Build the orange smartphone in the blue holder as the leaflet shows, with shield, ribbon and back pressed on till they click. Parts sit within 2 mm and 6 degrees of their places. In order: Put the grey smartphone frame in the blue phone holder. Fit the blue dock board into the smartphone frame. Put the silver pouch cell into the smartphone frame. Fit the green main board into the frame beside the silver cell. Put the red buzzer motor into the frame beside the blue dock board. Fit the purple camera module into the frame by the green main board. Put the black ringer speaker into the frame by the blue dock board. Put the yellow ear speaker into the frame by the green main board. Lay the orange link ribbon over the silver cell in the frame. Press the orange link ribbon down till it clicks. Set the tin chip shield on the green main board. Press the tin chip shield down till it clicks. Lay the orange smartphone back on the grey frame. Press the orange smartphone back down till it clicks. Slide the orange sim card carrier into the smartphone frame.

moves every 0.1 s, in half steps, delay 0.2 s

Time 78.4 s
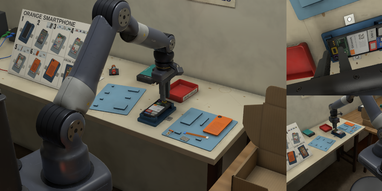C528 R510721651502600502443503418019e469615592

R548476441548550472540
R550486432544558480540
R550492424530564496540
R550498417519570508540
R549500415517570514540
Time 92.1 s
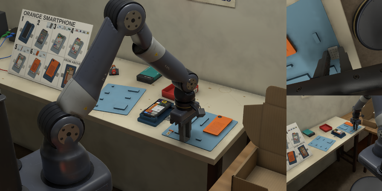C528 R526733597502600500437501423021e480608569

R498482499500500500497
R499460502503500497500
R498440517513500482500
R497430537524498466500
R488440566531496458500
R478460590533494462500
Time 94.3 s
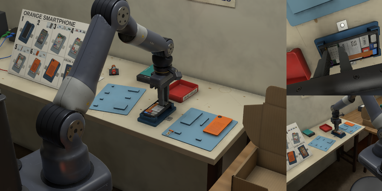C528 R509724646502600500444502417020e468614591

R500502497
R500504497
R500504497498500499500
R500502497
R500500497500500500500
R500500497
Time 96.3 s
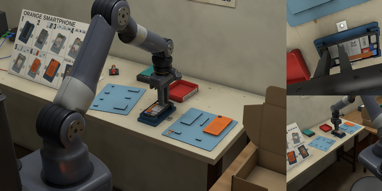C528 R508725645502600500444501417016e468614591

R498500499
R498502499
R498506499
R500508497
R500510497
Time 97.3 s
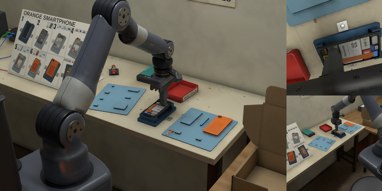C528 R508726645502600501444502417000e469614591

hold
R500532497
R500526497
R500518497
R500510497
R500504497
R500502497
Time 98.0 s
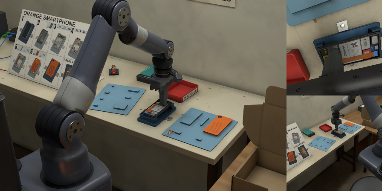C528 R508726646501600501444502417000e469615591

hold
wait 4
R500498497
R500490497
R501474498
R505458497504494495500
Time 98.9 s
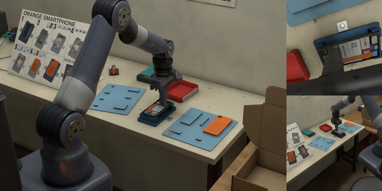C528 R509726645501600501444501417000e469614591

R524452484517478483500
R547454469530462471540
R562466458532452459540
R569482454523446451540
R568492448505438457540
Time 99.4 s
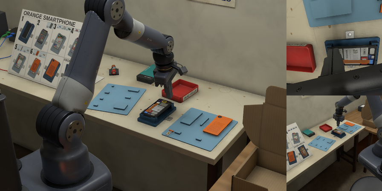C528 R516715641515597518464522409005e465606582

R569496444486432464540
R569498441475432468540
R568500440471432472533
R568502437470430480500
R568506437471430488500
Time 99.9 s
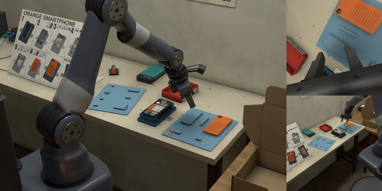C528 R535713627533590528531518407050e467602571

R564514441480434493500
R556524450493442499500
R538534464497458500500
R520540480500474497500
R505532494
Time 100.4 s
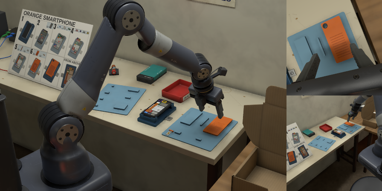C528 R552717611524592530578500438069e480607565

R500518497
R498508499
R498502499500498500500
hold
hold
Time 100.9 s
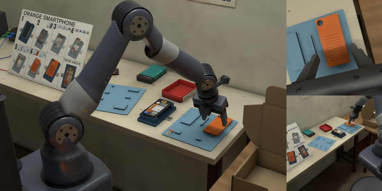C528 R554724610523592532583499444069e485611565

hold
R502510501
R503522505500502503500
R505528507
R505524507500500500500
R503516505
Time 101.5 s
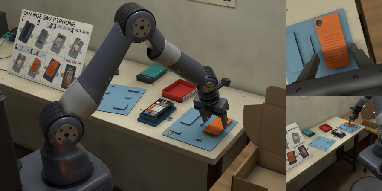C528 R554727611521592531583500444069e487612566

R502510504
hold
hold
R498500499
R498500499500500500487
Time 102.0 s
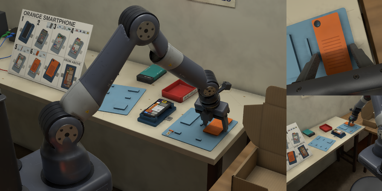C528 R555731612522592531583500444069e490615568

R500500500
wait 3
R498498499500500500497
hold
hold
R498480499
R496460499500500497500
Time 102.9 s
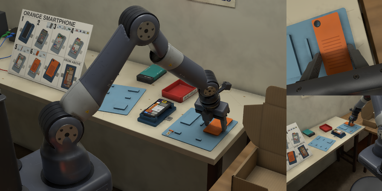C528 R555731612521593531583500444058e490616568

R479436506495502490500
R459422514492504485500
R429434531492504482500
R401464542495504488500
R390488548501500496500
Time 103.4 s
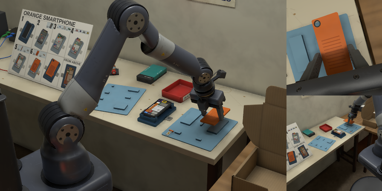C528 R551719614528592528582493443058e480607566

R386496550507498504500
R382500551509498511500
R383500550507498514500
R393508545504498514500
R405518540502498513500
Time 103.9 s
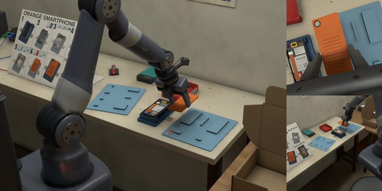C528 R521714627530591530582492443058e462599569

R435528526
R467534514
R489528504
R497516500
hold
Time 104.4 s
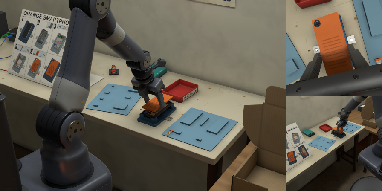C528 R500720637523592532583499444058e456599575

R501500498
hold
hold
hold
R500504500
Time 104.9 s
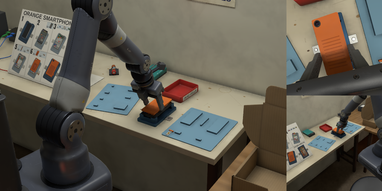C528 R500722637522592532583499444058e457600576

R500506500499500502500
R500508500
R501508498
R500506497
R500502497
hold
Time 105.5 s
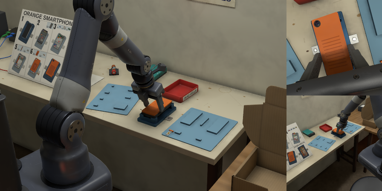C528 R500724637522593531583500444058e458601577

hold
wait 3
R500500500500500500507
hold
hold
R500500497
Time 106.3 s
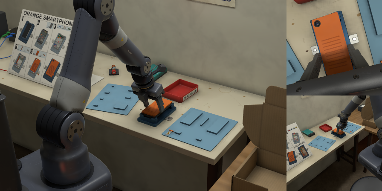C528 R500724637522592531583500444059e458601578

R500496497
R500488497
R503486503
R508492509
R511498515502500501469
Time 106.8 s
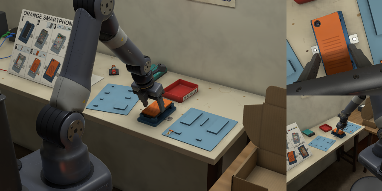C528 R500723637522592531583500444065e458601577

R511500515
R510498513500500500500
R510498513
R509500511
R505504504
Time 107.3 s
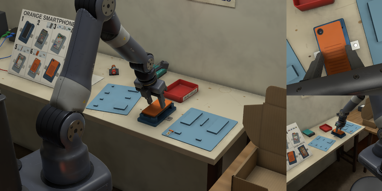C528 R502722641521592532583500444044e459602579

R500506500
R500506500
R501510498
R500516500
R502522501
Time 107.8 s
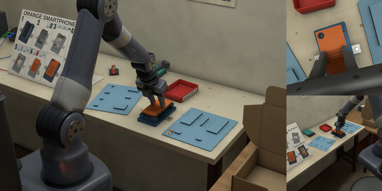C528 R503723642522592532583500444034e460603580

R502526501
R503528503
R503530503
R503532503
hold
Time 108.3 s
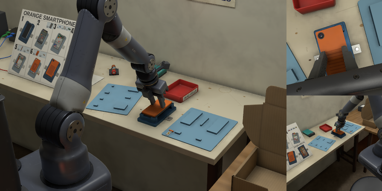C528 R503724642522592532583500444034e460603581

R503526503
R502518501
R500510500
R501504498
R500502497
hold
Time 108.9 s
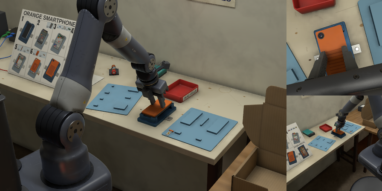C528 R503724642521592532583500444034e460603580

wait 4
R500498497
R500490497
R500474497
R502460491
R514456454498502496500
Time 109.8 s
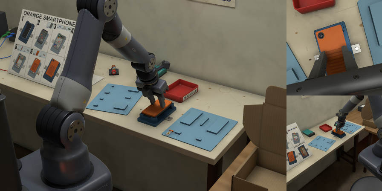C528 R503723642521592532583500444034e460603580

R526462412497504495488
R534478381494504495500
R533500376489506498500
R526526387477504515500
R515544412467502532500
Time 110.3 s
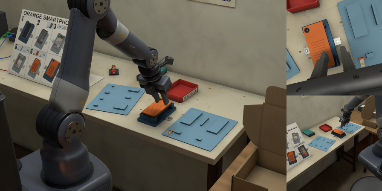C528 R508713626525592529581496442024e456596567

R506552447473502532500
R501550474482502521500
R498534490
R500520497496500502500
R498508499
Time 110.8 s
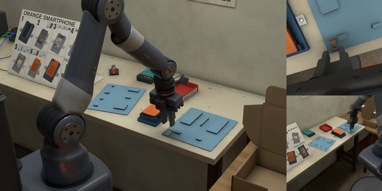C528 R512724606506599508580500441022e466600567

hold
hold
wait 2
R499510502503500500500
R500520503
R499524502
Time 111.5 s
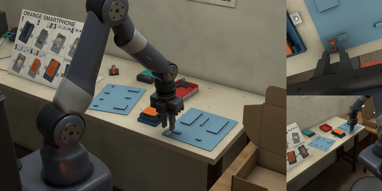C528 R512727606506600506580499441022e468602569

R500520500
R500514500
R500510500
hold
R500502500
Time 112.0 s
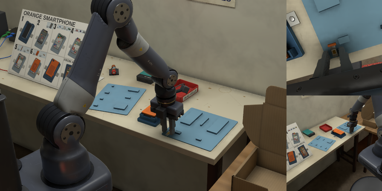C528 R512732607506600507580500441022e471604572

hold
hold
R500500497500498500487
hold
hold
